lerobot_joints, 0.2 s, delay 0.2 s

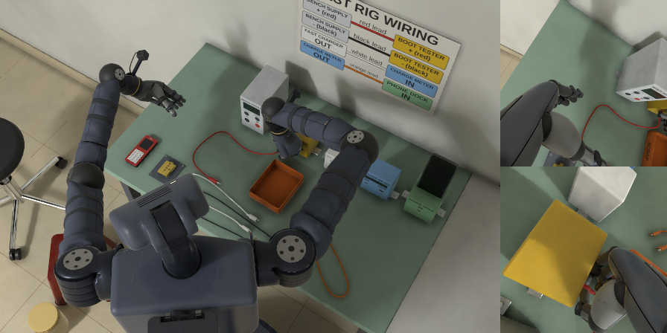R joints 90 40 -112 84 -92 80 -2, 571 -267 30, 33 27 -90, -58 -69 -42, 0, tips 16 36 105, 19 56 107, 6 45 63, -10 43 56, -22 41 51. L joints 67 10 -34 43 72 -85 38, 667 43 153, -50 -69 -52, -80 14 58, 96, tips 15 12 123, 21 -106 124, 4 -106 125, -13 -107 122, -28 -104 102. Torso joints 689. Base. Camera -406 -136 1569, 51 -1 -86, -8 -100 -3
{"right_j1.pos": 90.3, "right_j2.pos": 39.9, "right_j3.pos": -112.3, "right_j4.pos": 84.1, "right_j5.pos": -92.3, "right_j6.pos": 79.6, "right_j7.pos": -2.5, "right_grip.pos": 0, "right_thumb_x.pos": 15.9, "right_thumb_y.pos": 36.2, "right_thumb_z.pos": 105.3, "right_index_x.pos": 19.2, "right_index_y.pos": 55.7, "right_index_z.pos": 107.4, "right_middle_x.pos": 6.5, "right_middle_y.pos": 45.4, "right_middle_z.pos": 62.9, "right_ring_x.pos": -10.1, "right_ring_y.pos": 43.3, "right_ring_z.pos": 55.7, "right_little_x.pos": -21.7, "right_little_y.pos": 41.4, "right_little_z.pos": 50.9, "left_j1.pos": 66.9, "left_j2.pos": 9.9, "left_j3.pos": -34.4, "left_j4.pos": 43.1, "left_j5.pos": 72.4, "left_j6.pos": -85.3, "left_j7.pos": 38.3, "left_grip.pos": 100, "left_thumb_x.pos": 15.0, "left_thumb_y.pos": 12.0, "left_thumb_z.pos": 123.1, "left_index_x.pos": 21.1, "left_index_y.pos": -105.7, "left_index_z.pos": 124.2, "left_middle_x.pos": 4.0, "left_middle_y.pos": -106.2, "left_middle_z.pos": 125.3, "left_ring_x.pos": -12.6, "left_ring_y.pos": -106.9, "left_ring_z.pos": 121.5, "left_little_x.pos": -28.2, "left_little_y.pos": -104.4, "left_little_z.pos": 102.2, "t1.pos": 689.4, "forward.pos": 0.0, "left.pos": 0.0, "turn_left.pos": 0.0}

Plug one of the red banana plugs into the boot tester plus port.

{"right_j1.pos": 90.4, "right_j2.pos": 40.2, "right_j3.pos": -112.3, "right_j4.pos": 85.4, "right_j5.pos": -92.6, "right_j6.pos": 79.7, "right_j7.pos": -1.5, "right_grip.pos": 0, "right_thumb_x.pos": 17.6, "right_thumb_y.pos": 41.0, "right_thumb_z.pos": 103.4, "right_index_x.pos": 20.3, "right_index_y.pos": 49.6, "right_index_z.pos": 104.4, "right_middle_x.pos": 6.5, "right_middle_y.pos": 45.4, "right_middle_z.pos": 62.9, "right_ring_x.pos": -10.5, "right_ring_y.pos": 42.8, "right_ring_z.pos": 55.8, "right_little_x.pos": -21.3, "right_little_y.pos": 41.4, "right_little_z.pos": 50.9, "left_j1.pos": 66.8, "left_j2.pos": 9.9, "left_j3.pos": -34.4, "left_j4.pos": 43.2, "left_j5.pos": 72.5, "left_j6.pos": -85.3, "left_j7.pos": 38.3, "left_grip.pos": 100, "left_thumb_x.pos": 15.0, "left_thumb_y.pos": 12.0, "left_thumb_z.pos": 123.1, "left_index_x.pos": 21.1, "left_index_y.pos": -105.6, "left_index_z.pos": 124.2, "left_middle_x.pos": 4.0, "left_middle_y.pos": -106.2, "left_middle_z.pos": 125.3, "left_ring_x.pos": -12.6, "left_ring_y.pos": -106.9, "left_ring_z.pos": 121.5, "left_little_x.pos": -28.2, "left_little_y.pos": -104.4, "left_little_z.pos": 102.2, "t1.pos": 689.4, "forward.pos": 0.1, "left.pos": 0.0, "turn_left.pos": 0.0}
